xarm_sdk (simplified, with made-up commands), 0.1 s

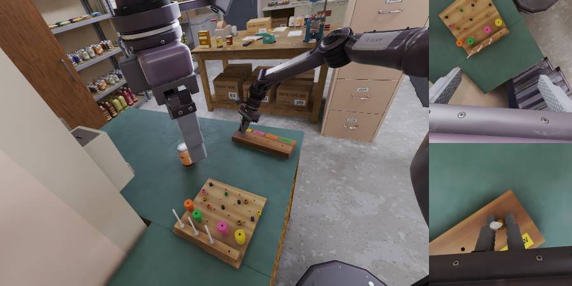R 608 -475 64, 34 36 -87, 73 -68 0, 14. L 505 86 513, 0 0 -100, -71 71 0, 110. Base. Camera 348 277 677, 38 -66 -64, -91 -37 -17
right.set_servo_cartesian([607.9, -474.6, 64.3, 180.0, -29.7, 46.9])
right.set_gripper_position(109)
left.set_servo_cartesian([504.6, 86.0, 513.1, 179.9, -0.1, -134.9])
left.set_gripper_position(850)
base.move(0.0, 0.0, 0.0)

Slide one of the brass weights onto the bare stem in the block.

right.set_servo_cartesian([607.9, -474.2, 62.9, 180.1, -29.7, 46.9])
right.set_gripper_position(225)
left.set_servo_cartesian([504.1, 86.3, 513.3, 179.9, -0.2, -134.9])
